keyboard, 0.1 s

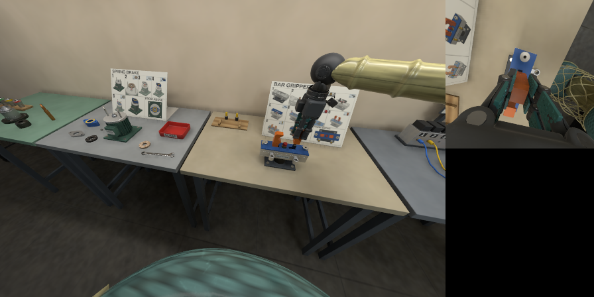R 313 353 490, 0 100 0, -22 0 -98, 23. Base. Camera 532, 0 67 74, 100 0 0

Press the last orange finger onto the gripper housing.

> x22
